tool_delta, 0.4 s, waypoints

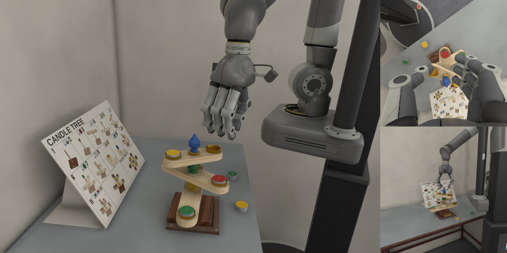R 107 230 643, -3 100 -4, -66 -5 -75, 47, tips 0 -36 176, 30 34 178, 0 34 178, -30 34 178. Base. Camera 544, 1 34 94, 100 -3 0

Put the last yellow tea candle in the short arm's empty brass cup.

R500500500500500500501t500500500i500500500m500499500r500500500 B402508405
